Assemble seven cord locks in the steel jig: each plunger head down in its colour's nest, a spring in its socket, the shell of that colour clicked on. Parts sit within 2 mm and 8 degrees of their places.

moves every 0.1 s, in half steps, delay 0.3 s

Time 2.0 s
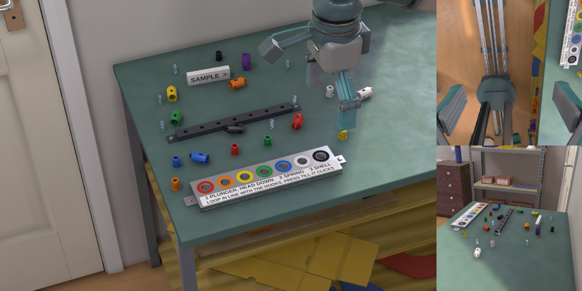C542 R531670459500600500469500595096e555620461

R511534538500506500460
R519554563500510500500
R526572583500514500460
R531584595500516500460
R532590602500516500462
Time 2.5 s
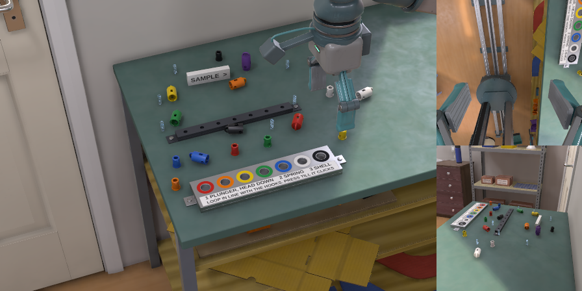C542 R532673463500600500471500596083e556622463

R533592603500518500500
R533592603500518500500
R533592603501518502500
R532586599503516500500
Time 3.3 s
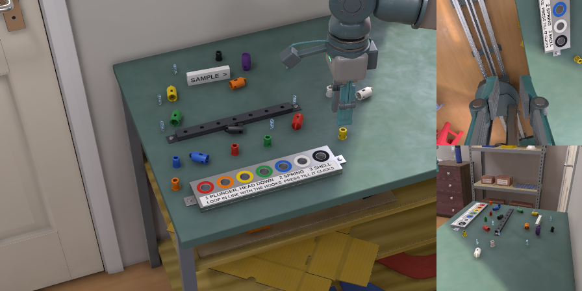C542 R542702495500600500489500599025e566646490

R504508507
hold
hold
hold
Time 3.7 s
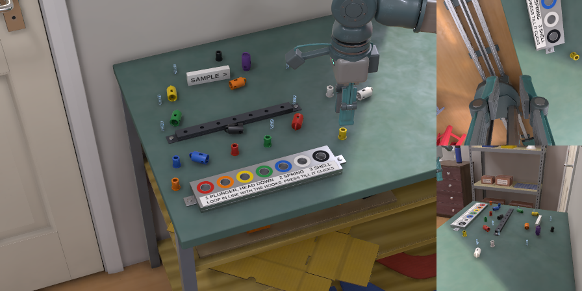C542 R544708502500600500493500600025e569653498

B503500499
B512500495
B525500488
B539501482
B550502478
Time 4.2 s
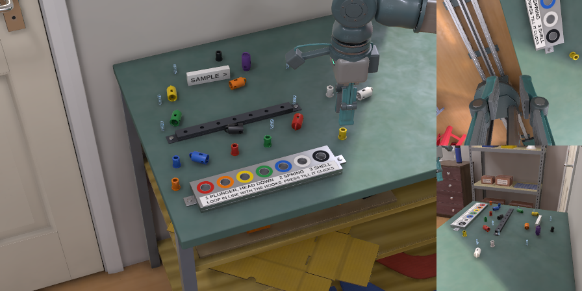C542 R544708502500600500493500600025e569653498

B557502474
B562503472
B564505471
B563507471
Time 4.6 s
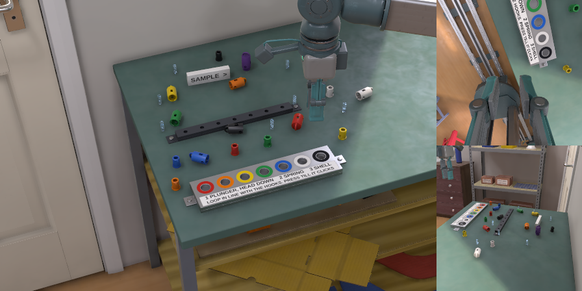C542 R529708506500600500499500600025e556653500

R500500500 B558507473
B551507476
B541507481
B529505486
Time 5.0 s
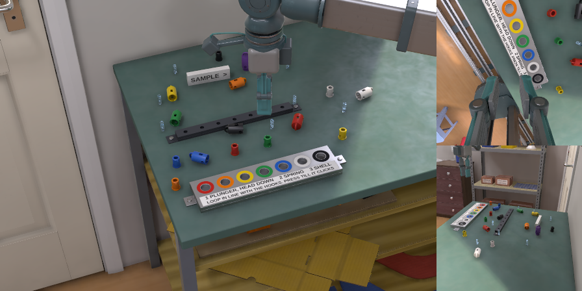C542 R507708512500600500507500600025e533653504

B516503492
hold
hold
hold
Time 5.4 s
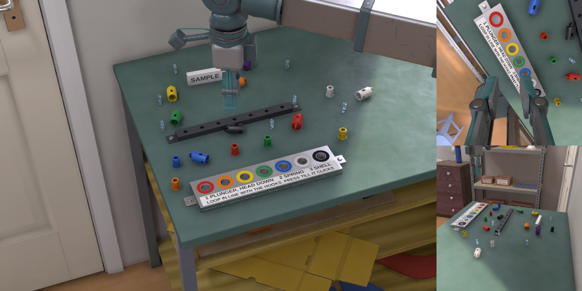C542 R494708516500600500513500599025e518653507

hold
hold
hold
hold
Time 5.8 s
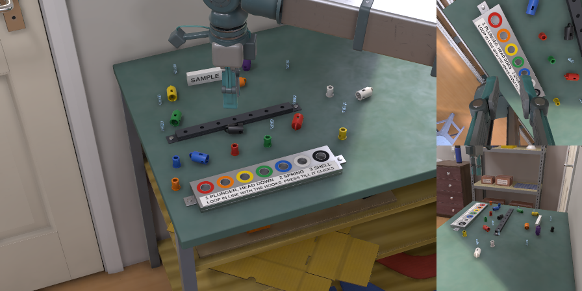C542 R494708516500600500513500599025e517653507

R503506503500502500500
R506516510500506500500
R518538524500514500500
R527562540500522500500
R537582553500530500500
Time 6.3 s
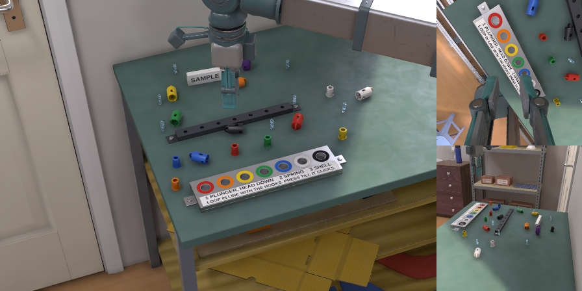C542 R494708516500600500513500599025e517653507

R542594559500534500500
R543594560500536500500
R540588556500532500500
R531566542500524500500
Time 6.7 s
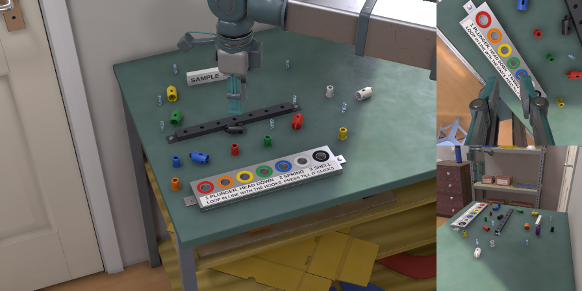C542 R498717521500600500523500597025e521660512

R519544526502516499500
R509522513
hold
R501502502
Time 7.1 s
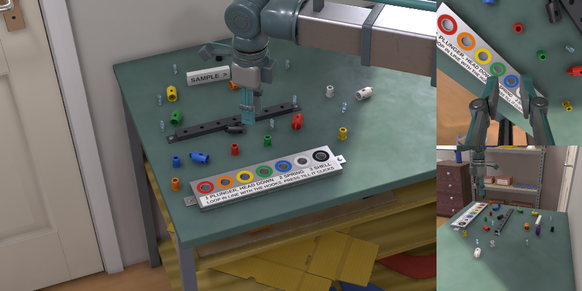C542 R504731531500600499541501591025e526673519

hold
hold
hold
R497504503500506500500
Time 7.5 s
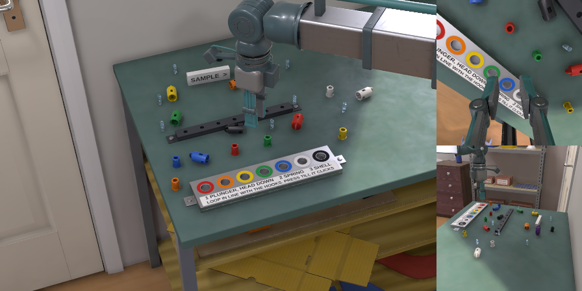C542 R505734532500600500544500590025e527675521

R493512504500516500500
R482530510501538502500
R472548516501560502500
R463566521500580500500
R458574525498592501500
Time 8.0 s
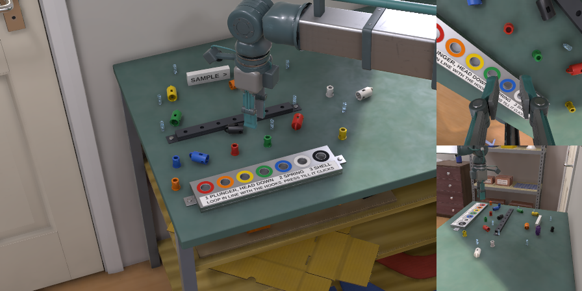C542 R505735533501600500548500588025e527675521

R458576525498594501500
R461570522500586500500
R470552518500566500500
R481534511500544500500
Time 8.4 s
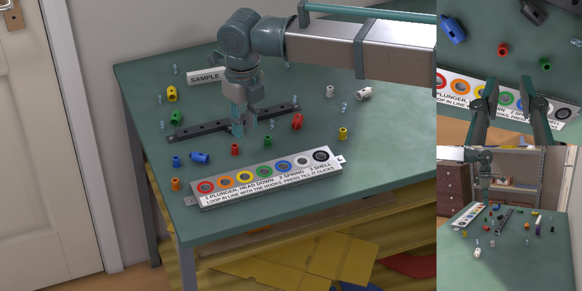C542 R499745536500600500581500559025e521683524

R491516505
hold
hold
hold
